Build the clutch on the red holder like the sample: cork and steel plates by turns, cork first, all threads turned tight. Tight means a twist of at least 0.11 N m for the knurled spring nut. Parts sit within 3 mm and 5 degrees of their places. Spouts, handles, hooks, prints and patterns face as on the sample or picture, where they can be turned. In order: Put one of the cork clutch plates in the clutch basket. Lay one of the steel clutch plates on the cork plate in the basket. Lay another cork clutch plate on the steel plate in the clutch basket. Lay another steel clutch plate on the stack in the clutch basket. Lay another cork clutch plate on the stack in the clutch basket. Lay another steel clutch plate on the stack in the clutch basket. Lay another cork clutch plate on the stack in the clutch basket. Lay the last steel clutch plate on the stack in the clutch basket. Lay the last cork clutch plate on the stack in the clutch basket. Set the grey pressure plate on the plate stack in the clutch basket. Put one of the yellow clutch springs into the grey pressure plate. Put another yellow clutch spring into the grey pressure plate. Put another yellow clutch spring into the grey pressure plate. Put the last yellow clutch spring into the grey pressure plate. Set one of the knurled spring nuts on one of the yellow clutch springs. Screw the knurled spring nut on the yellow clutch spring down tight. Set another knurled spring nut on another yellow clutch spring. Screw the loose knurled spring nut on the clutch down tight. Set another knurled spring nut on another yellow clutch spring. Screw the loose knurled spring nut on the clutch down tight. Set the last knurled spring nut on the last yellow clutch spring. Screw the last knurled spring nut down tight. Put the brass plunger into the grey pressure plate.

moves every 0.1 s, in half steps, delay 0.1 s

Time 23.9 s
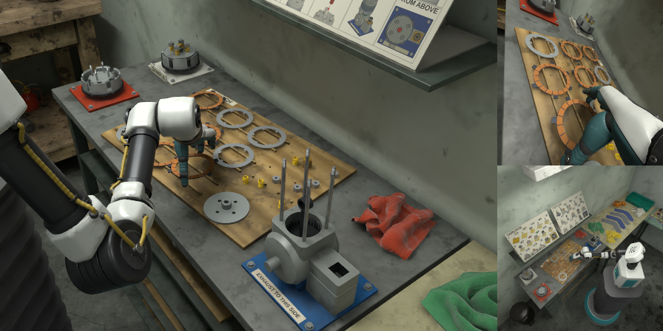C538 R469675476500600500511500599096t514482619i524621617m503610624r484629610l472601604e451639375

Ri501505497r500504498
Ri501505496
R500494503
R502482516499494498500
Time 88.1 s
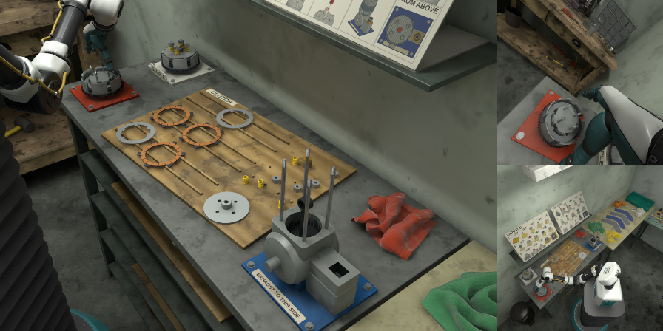C538 R400659574500600504446497584096t515477617i521614621m504617619r487618615l473612596e389634483

R573498450493536501500i500503497
R573498448496536501500i500503497
R573498448497536500500i500504497
R573502448499536498500i500504497
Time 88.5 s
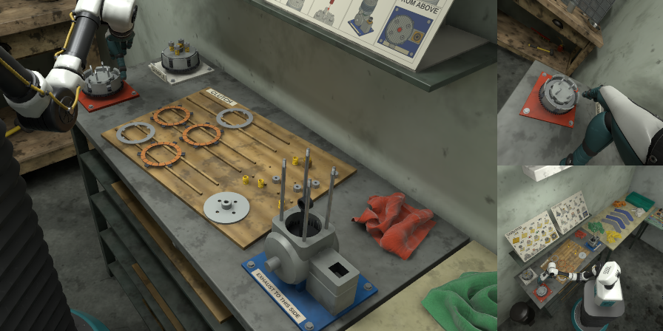C538 R416659564500600500469500595096t515477617i521613621m504617619r487618615l473612596e399638473

R575508446499536498500i500504497
R575522446500536500500i501504497
R575536449502536499500i501504497
R572542449502534499500i501504497
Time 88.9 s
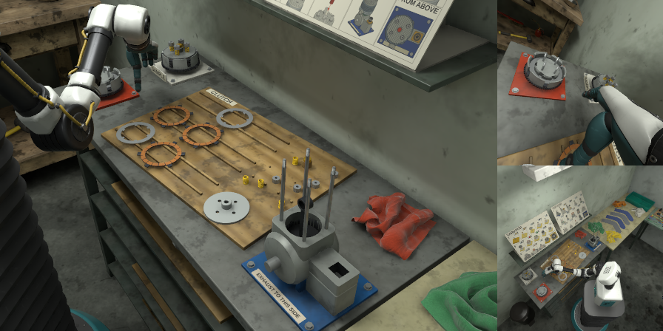C538 R430662554500600500492500600096t515477617i521613621m504617619r487618615l473613596e407640463

R569540451504534499500i500504497
R558536457504528499500i500504497
R547530466502524499500i500504497
R532518476502516499500i500504497
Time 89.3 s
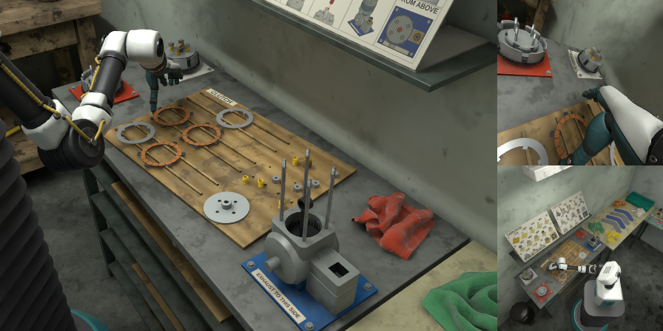C538 R445672544500600502516498599096t515477617i521614621m504617619r487618615l473613596e417641446

R519510485502510499500i500503497
R508504494i500503497
R502500499500502500500i500503497
Ri500504497
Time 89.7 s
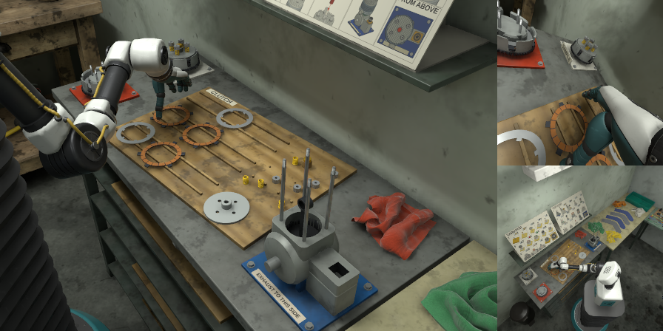C538 R448674542501600503521497598096t515477617i521613621m504617619r487618615l473613596e418640443

Ri500504497
R497500500i501504497
R497514500i501504497
R497530500i501504497
R497538500i500504497
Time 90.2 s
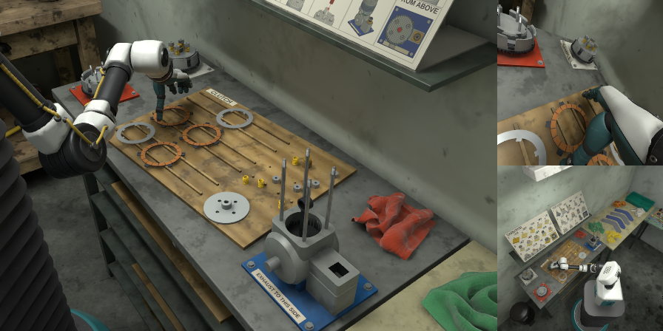C538 R448677543501600503521497598096t515477617i521613621m504617619r487618615l472613596e417641443

R497534500i500504497
R499524498i500504497
R499516498i500504497
R497506500i500504497
